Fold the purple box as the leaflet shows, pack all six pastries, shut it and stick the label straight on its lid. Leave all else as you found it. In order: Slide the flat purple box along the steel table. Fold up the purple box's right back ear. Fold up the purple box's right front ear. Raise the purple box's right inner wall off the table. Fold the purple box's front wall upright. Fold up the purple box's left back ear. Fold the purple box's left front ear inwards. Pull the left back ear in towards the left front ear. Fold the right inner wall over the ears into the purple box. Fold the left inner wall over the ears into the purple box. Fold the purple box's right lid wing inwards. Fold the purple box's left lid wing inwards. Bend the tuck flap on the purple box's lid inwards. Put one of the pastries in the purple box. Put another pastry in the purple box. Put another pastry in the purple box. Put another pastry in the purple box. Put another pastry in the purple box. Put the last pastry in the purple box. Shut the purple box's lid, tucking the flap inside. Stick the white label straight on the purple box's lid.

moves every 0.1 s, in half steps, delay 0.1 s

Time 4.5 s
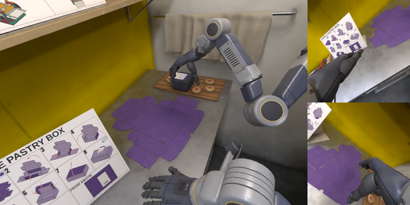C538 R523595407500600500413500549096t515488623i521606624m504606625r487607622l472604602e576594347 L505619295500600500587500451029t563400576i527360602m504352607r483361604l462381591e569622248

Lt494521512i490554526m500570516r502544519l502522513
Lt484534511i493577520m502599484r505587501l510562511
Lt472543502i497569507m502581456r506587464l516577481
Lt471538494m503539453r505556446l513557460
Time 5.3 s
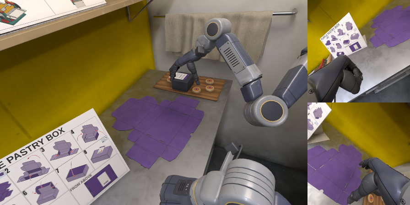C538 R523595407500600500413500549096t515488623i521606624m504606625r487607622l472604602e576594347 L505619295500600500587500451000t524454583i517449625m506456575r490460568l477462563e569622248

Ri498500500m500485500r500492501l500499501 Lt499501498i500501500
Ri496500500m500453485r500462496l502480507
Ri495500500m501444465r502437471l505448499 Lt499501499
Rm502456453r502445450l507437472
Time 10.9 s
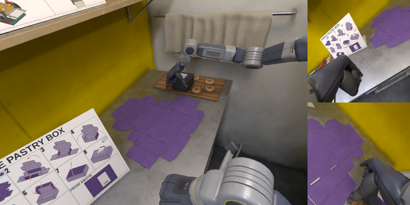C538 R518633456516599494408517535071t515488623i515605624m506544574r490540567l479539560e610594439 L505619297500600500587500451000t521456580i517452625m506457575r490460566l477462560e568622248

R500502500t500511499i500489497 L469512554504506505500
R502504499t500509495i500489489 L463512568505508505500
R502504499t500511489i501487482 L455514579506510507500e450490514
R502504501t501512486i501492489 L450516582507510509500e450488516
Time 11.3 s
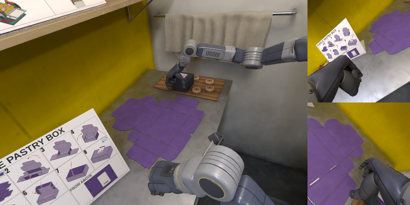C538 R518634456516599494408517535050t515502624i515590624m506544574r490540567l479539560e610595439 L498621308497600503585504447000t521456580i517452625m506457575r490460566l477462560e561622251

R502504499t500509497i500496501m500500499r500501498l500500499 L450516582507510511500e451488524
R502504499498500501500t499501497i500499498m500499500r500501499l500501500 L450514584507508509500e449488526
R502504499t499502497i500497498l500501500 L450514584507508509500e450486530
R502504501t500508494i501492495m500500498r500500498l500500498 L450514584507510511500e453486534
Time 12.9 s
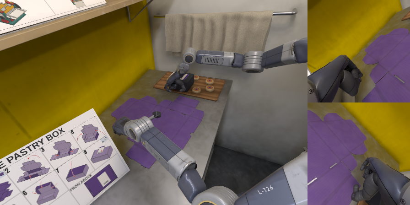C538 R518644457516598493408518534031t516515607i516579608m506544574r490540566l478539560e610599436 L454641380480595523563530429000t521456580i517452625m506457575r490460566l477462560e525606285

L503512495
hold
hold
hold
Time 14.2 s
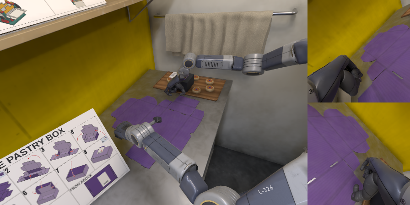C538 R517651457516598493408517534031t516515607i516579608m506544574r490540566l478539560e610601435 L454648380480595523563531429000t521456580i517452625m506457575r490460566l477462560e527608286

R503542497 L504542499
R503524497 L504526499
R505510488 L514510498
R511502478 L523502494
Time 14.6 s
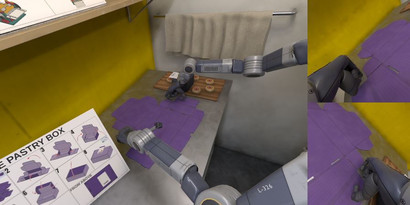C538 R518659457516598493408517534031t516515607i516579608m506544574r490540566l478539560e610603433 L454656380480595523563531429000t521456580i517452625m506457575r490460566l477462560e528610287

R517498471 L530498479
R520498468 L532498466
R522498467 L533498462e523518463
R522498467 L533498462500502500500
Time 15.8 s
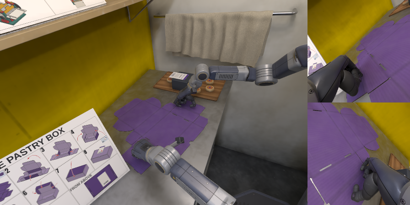C538 R530659437516599494408517535030t516515607i516578608m506544574r490540566l478539560e624613428 L474656359479595523563531429000t521456580i517452625m506457575r490460566l477462560e550624269

R519500472i500501500 L530500465
R516496477 L523496471
R506476492500496500500 L511476487500504500500
R493460506499490502500 L502460499500508500500e468484482
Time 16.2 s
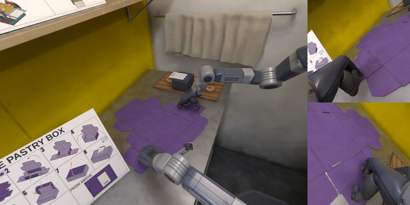C538 R534659431516599494408517535031t516515607i516578608m506544574r490540566l478539560e628616425 L480656352479595523563531429000t521456580i517452625m506457575r490460566l477462560e560628266

R488468509497478505500 L508470508500518500500e463480479
R486486504497468505500 L523488515499526498500e472482483
R488492501498466507500 L530494519500528500500e475482484
R489492499498466509500 L532496518500530500500e475482486
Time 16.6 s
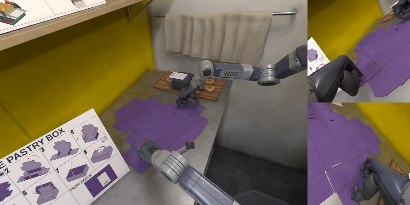C538 R532653433514599495403515519031t516515607i516579608m506544574r490540566l478539560e627613429 L482650354483595526553531421000t521456580i517452625m506457575r490460566l477462560e554624262

R490494501498466509500 L532496518500530500500e475484490
R487496499496464507500 L534496520500530500500e475484492
R487496497496464507500 L532496518500530500500
R487494499498466509500 L532496518502530499500
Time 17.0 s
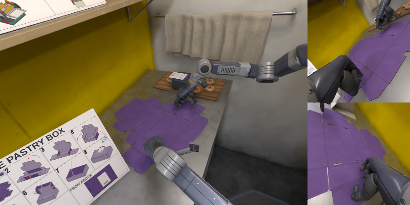C538 R529652433510599496401509492031t516515607i516579608m506544574r490540566l478539560e625610431 L489650358489595529534531411000t521456580i517452625m506457575r490460566l477462560e550621260

R489494499498466507500 L532496518502530499500
R490494501498464507500 L532496518500530500500
R490496501498464509500 L532496518499528498500
R487496499498466509500 L532496520500528500500
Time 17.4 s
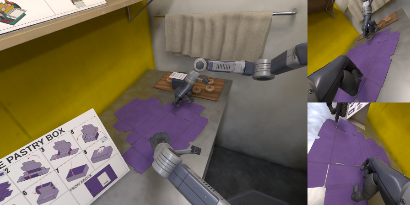C538 R525651433505600496406504466031t516515607i516579608m506544574r490540566l478539560e622608433 L496649363496595531512531406000t521456580i517452625m506457575r490460566l477462560e545618260

R487494499498466507500 L532496520500530500500
R489494499498464507500 L532496518500530500500
R490494501498464507500 L532496518500530500500
R490494501498464507500e460472507 L532496520500530500500
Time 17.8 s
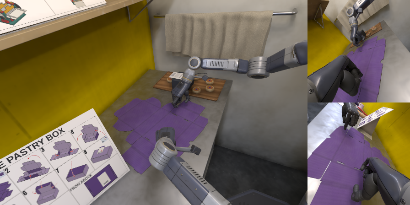C538 R522650433501600495419498442031t516515607i516579608m506544574r490540566l478539560e615605434 L503648367503595531491531405000t521456580i517452625m506457575r490460566l477462560e540616264

R487494499498466509500 L532496520500528500500
R487496499498466509500 L532498518500528500500e473484524
R489504499498468507500 L529510517500526500500e476486527
R492514500497474505500 L525524514500522500500
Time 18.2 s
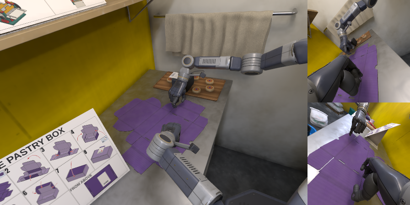C538 R519650433496600493437492422031t516515607i516579608m506544574r490540566l478539560e607599434 L511648372510595529470531410000t521456580i517452625m506457575r490460566l477462560e534613268

R496518499499486502500 L514532506500514500500
R501518498 L506534500
R504512499 L503532497
L502528499
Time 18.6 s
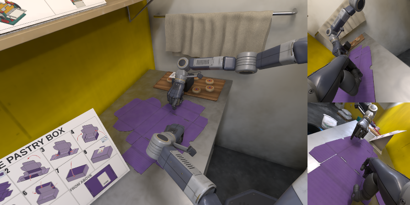C538 R517653433495599491448490415031t516515607i516579608m506544574r490540566l478539560e600597432 L514654374513595528460531414000t521456580i517452625m506457575r490460566l477462560e533613273

L500524500
L501528498
L501530498
Li499498500
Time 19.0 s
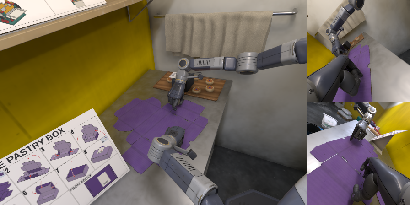C538 R518654433495599491448490415031t516515607i516579608m506544574r490540566l478539560e600597432 L514657374513595530460532414000t521456580i518453624m506457575r490460566l477462560e535614274

hold
Li499498501
L499530498496500501500
hold
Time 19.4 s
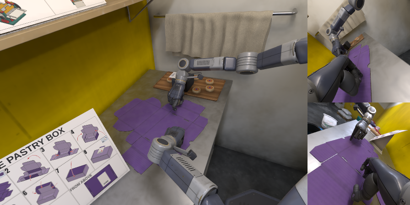C538 R518654433495599491447490416031t516515607i516579608m506544574r490540566l478539560e600597432 L514657374513595530460533414000t521456580i517454624m506457575r490460566l477462560e535615274

R498500501
R497500503500498500500
hold
R498500501
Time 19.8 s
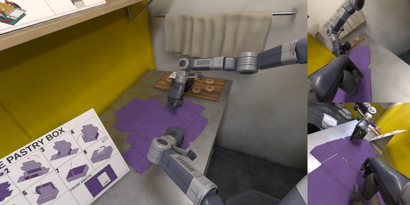C538 R518654433495599491448490415031t516515607i516579608m506544574r490540566l478539560e599596432 L514657374514594530460533414000t521456580i517453624m506457575r490460566l477462560e534615274

hold
hold
R501478502500506500500 L500496500e493492496
R502458506501514498500 L496462499496496501500e485484490
R505466509503524495500 L478446502500484500500
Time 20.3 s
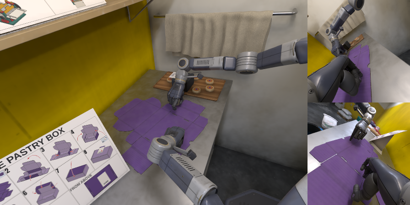C538 R517652433495599491447490416031t516515607i516579608m506544574r490540566l478539560e600597432 L514657373514595528460531414000t521456580i517451625m506457575r490460566l477462560e534614273

R510482508502532493500 L458454499501474502500i500501500
R512492507502536493500 L444470499501468502500
R511498509502536493500 L438486500500464500500
R507500511502534493500 L437494503500462500500
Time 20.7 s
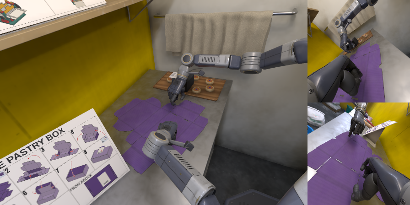C538 R518647436498600494429494430031t516515607i516579608m506544574r490540566l478539560e608599435 L505648374508595530476531408000t521456580i517452625m506457575r490460566l477462560e532612271

R505500511502534493500e522504506 L435494503501462502500e491490498
R507498511502536493500e523500508 L434494501501464502500
R509498512504536493500 L436494501500464500500
R509498512504536493500 L438494502500462500500
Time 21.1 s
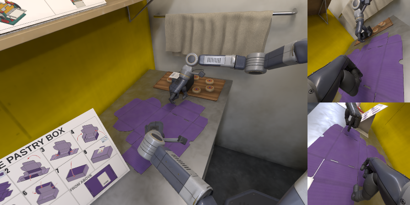C538 R520647439502600495412500452031t516515607i516579608m506544574r490540566l478539560e614601436 L489647375499595531503531405000t521456580i517453624m506457575r490460566l477462560e531610270

R509498510502534491500 L437494503501462502500
R507498511502534493500 L437492503501462502500
R507498511502536493500 L437492503500464500500
R508498512502536493500 L437494503500464500500
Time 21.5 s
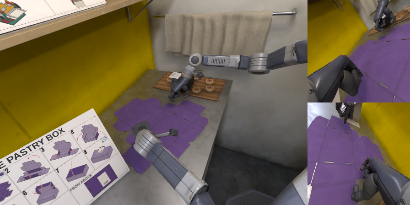C538 R521647441507600497403506477031t516515607i516579608m506544574r490540566l478539560e618602437 L474645376491595530530531410000t521456580i517453624m506457575r490460566l477462560e528608272

R508498512504534493500 L437494503501462502500
R507498511504534491500 L437494503501462502500e483486529
R507498511502536491500 L441498504500464500500e482486534
R507500511502536493500 L455518502500472500500
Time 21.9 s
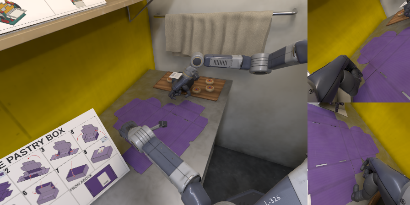C538 R523647444512599496401512504031t516515607i516579608m506544574r490540566l478539560e619602437 L459644377483595526554531422000t521456580i517453624m506457575r490460566l477462560e525605278

R507506511502534493500e494494502 L473538501501482502500
R506524507503524495500 L489530499
R505536505503514497500
R504526501501508498500
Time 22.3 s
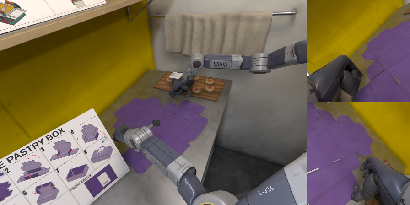C538 R524648447516599494405517526031t516515607i516579608m506544574r490540566l478539560e619602437 L452649377479595523564531430000t521456580i517453624m506457575r490460566l477462560e525606283

R503510497
hold
hold
hold
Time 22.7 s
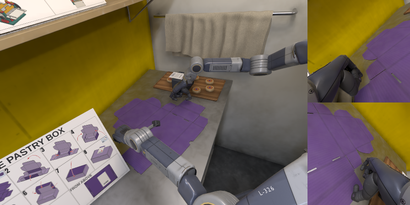C538 R525653447517598494407518531031t516515607i516579608m506544574r490540566l478539560e619603436 L452650377479595523564532430000t521456580i517453624m506457575r490460566l477462560e525606283

hold
hold
R504496499
hold
R501498498
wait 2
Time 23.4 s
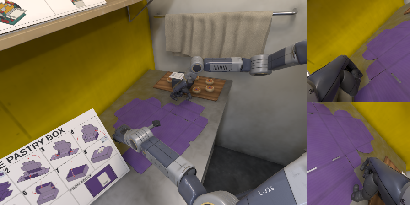C538 R525653447517598494407518531031t516515607i516579608m506544574r490540566l478539560e619603436 L452650377479595523564532430000t521456580i517453624m506457575r490460566l477462560e525606283

R501520498 L498520501
R501540496 L494540502
R499538498 L498536501
R501524498 L502522499
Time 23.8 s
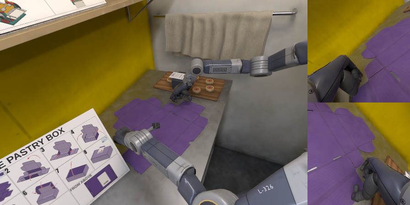C538 R525657447517598494407518531031t516515607i516579608m506544574r490540566l478539560e619605435 L451654377479595523564531430000t521456580i517453624m506457575r490460566l477462560e525606284

R505508488 L514510496
R508502477 L525502491
R511502478 L528498482
R513502480i500500501 L530498475
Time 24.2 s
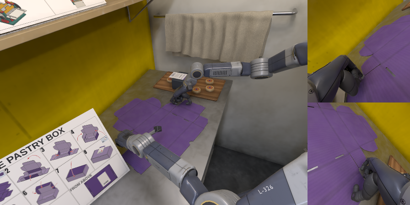C538 R525660445516598494407517531030t516515607i516578607m506544574r490540566l478539560e620607433 L452658377479595523564531430000t521456580i517453624m506457575r490460566l477462560e527608284

R514502482e509502502 L531500471
R514502482 L531500471
R514502482 L531500471
R514502482 L531500471e521514471
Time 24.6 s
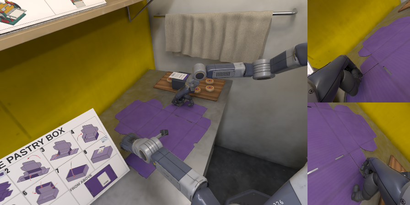C538 R527660441516599495407517532030t516515607i516578607m506544574r490540566l478539560e622608433 L459657371478595523564532430000t521456580i517452624m506457575r490460566l477462560e533614277

R514502482 L533500470
R514502482 L533498470
R514502482 L532498473
R513502480 L532500473
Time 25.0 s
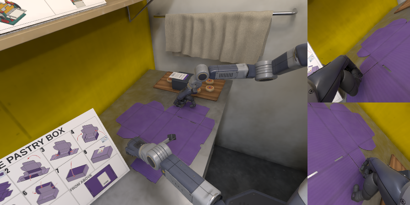C538 R529660439516599494407517532030t516515607i516578607m506544574r490540566l478539560e624610432 L465657365478595523564532430000t521456580i517452624m506457575r490460566l477462560e540618270

R513502480 L531500471
R513502480 L531500471
R513502480i500501501 L532500473
R513502480 L534500472
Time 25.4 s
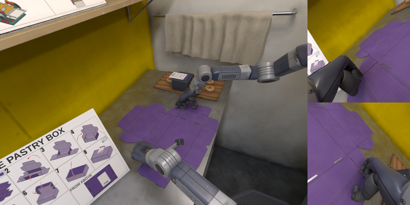C538 R532660435516599495407517532030t516515607i516578607m506544574r490540566l478539560e627611431 L473657358478595523564532430000t521456580i517452624m506457575r490460566l477462560e548622266

R513502480 L534500472i500499500
R512498482498498501500 L529496476e527506484
R504480493498496501500 L513476486499502498500
R495462505498490501500 L499460498499508498500
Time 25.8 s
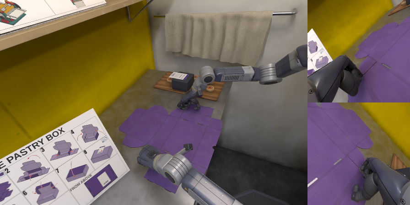C538 R534660432516599494407517532031t516515607i516578608m506544574r490540566l478539560e629613430 L479657352478595523564532430000t521456580i517454624m506457575r490460566l477462560e557625262

R488466509499480502500 L508468508500518500500i500498501
R486482504498470507500e497480518 L523486515500526500500
R488490501498466509500i500499499 L529494517500530500500
R490494501498466507500 L531494516500530500500
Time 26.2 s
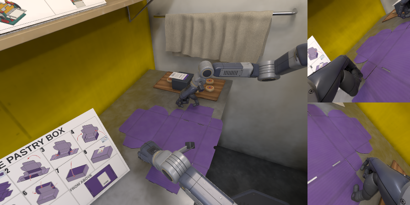C538 R532654433514599495403515517031t516515607i516579608m506544574r490540566l478539560e628609433 L482651354482595526555531423000t521456580i518453624m506457575r490460566l477462560e551621258

R489494499498466507500 L532496518500530500500
R487494499498466509500 L532498520500530500500
R487496499496466509500 L532496518500530500500
R487496499496466507500 L532496518500530500500
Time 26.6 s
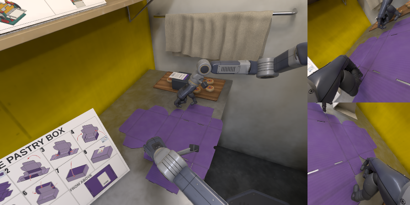C538 R529653433510599497401509490030t516515607i516578607m506544574r490540566l478539560e626607435 L489651358488595529536531412000t521456580i518452625m506457575r490460566l477462560e545616255

R489494499498466507500 L532496518500530500500
R489494499498466507500 L532496520500532500500
R490494501498466507500 L532496520502532499500
R490496501498466507500 L532496518502530499500e475488515
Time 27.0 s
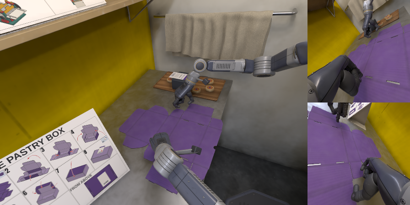C538 R525652433505600496406504465030t516515607i516578607m506544574r490540566l478539560e622605435 L496650363495595530514531406000t521456580i518452625m506457575r490460566l477462560e540613256

R487496499498466509500 L532496518500530500500
R487494499498466509500 L532496518500530500500
R489494499498466507500e461478502 L532496520500530500500
R489496499496466507500e457476501 L532496520500530500500
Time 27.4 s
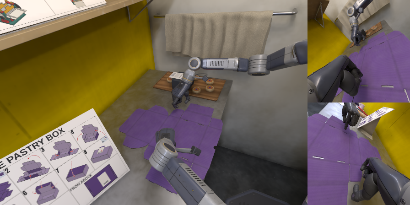C538 R522652433501600495417498444030t516515607i516578607m506544574r490540566l478539560e616603436 L502649367502595531494531405000t521456580i518452625m506457575r490460566l477462560e535611260

R488494501498466507500 L532496518500530500500
R490494501498466507500 L530496519500528500500
R489494499498468507500 L529496517500526500500
R491496498498474507500 L527496513500524500500
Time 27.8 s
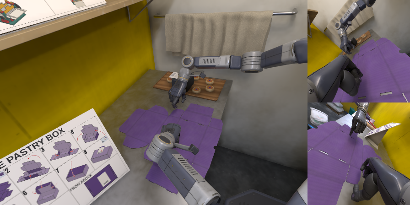C538 R519650433497600492437492422030t516515607i516578607m506544574r490540566l478539560e607598435 L510649372509595530470531410000t521456580i518452625m506457575r490460566l477462560e531609266

R496496499499484504500 L517498508500514500500
hold
R503498497
hold
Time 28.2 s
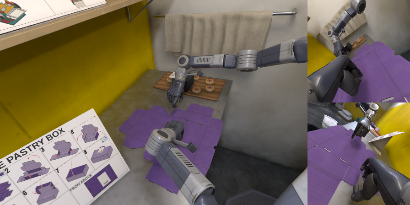C538 R517650433495599491448489415030t516515607i516578607m506544574r490540566l478539560e601595434 L514648374513595528460531414000t521456580i518452625m506457575r490460566l477462560e529608270

R502502499 L502502499
R502516501 L502522501
R502528501 L502542501
R504524501 L502540501e503508512
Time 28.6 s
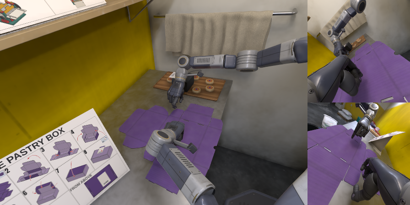C538 R517651433495599491448490415030t516515607i516578607m506544574r490540566l478539560e601595434 L514651374513595528461531414000t521456580i518452625m506457575r490460566l477462560e530609270

R504510499 L502530499
L501522498
L502520499
L501528498498502501500i499499500
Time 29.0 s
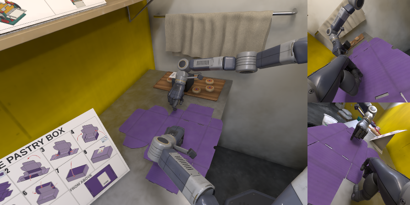C538 R518655434495599491448490415030t516515607i516578607m506544574r490540566l478539560e600596433 L514657374513595529461532414000t521456580i518453624m506457575r490460566l477462560e531611271

L501536498
L502538499
Li499498501
hold
